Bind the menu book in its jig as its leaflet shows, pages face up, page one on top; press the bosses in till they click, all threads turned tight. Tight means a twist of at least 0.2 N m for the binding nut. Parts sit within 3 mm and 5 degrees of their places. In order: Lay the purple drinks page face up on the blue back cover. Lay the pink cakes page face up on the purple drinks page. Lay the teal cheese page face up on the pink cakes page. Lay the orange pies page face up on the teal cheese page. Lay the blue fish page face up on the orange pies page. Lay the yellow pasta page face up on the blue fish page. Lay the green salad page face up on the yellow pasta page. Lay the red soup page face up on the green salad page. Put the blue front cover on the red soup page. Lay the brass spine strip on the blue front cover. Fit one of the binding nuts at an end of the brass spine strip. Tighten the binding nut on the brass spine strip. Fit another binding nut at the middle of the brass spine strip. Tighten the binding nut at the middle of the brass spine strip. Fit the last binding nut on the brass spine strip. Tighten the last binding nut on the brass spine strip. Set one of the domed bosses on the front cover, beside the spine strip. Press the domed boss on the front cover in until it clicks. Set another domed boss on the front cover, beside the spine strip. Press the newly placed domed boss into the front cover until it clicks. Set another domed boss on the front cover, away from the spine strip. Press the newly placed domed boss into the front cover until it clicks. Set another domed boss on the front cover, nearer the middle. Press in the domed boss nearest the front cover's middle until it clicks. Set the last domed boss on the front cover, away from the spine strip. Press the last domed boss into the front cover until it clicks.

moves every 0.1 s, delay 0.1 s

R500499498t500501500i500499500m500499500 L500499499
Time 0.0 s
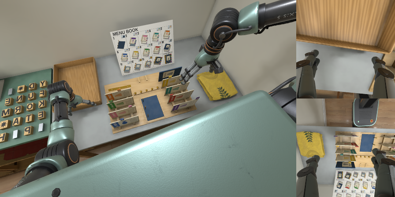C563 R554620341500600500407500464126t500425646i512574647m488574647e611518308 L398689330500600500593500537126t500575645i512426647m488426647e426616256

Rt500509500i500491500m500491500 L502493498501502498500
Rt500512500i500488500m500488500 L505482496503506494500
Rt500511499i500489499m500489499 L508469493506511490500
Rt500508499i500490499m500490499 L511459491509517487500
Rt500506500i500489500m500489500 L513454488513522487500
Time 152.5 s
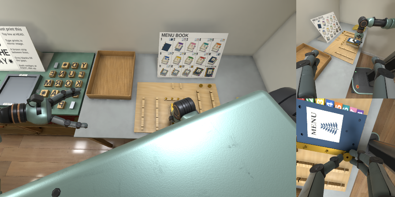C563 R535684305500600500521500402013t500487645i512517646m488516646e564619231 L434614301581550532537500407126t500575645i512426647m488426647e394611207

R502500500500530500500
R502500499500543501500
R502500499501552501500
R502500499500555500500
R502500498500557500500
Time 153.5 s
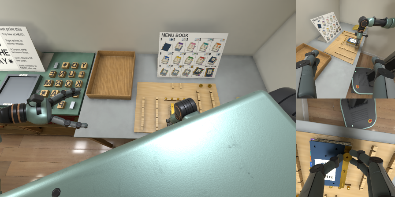C563 R536684304500600500400500507013t500487645i512517646m488516646e566618230 L434614301581550532537500407126t500575645i512426647m488426647e394611207

R500500497500559500500
R499500498500560501500
R499500498500559501500
R499499498500559501500
R498499498500559500500
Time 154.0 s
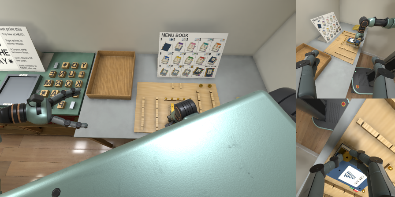C563 R536684303500600500461499592013t500486645i512517646m488516646e565618229 L434614301581550532537500407126t500575645i512426647m488426647e394611207

R498500499500558500500
R498500500500559500500
R498499500500559500500
R498499500500560501500
R499500501501560501500
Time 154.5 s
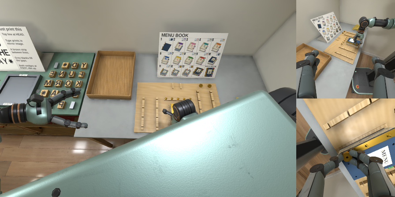C563 R535684303500600500563500578013t500486645i512517646m488516646e563619229 L434614301581550532537500407126t500575645i512426647m488426647e394611207

R499500501500558500500
R499499501500557500500
R500499502500557500500
R501500502500557501500
R501500502501556501500
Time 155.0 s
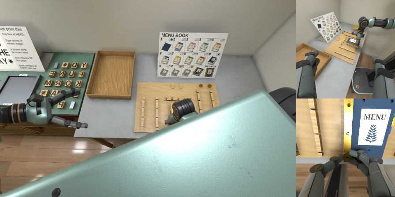C563 R534684304500600500599500483013t500486645i512517646m488516645e563619230 L434614301581550532537500407126t500575645i512426647m488426647e394611207

R501499502501557500500
R502499501500557500500
R502500501500547500500
R501500501500526500500
hold
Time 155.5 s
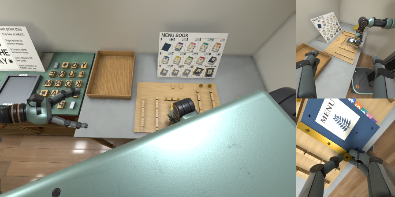C563 R535684304500600500551500414013t500486645i512517646m488516645e563619230 L434614301581550532537500407126t500575645i512426647m488426647e394611207

hold
hold
R501499499500499500500t500510496i500492497m500492497
R502499499500498500500t500502500i500498500m500498500
R501498499500492500500t500499500i500501500m500501500
R501497499500483500500t500498500i500502500m500502500
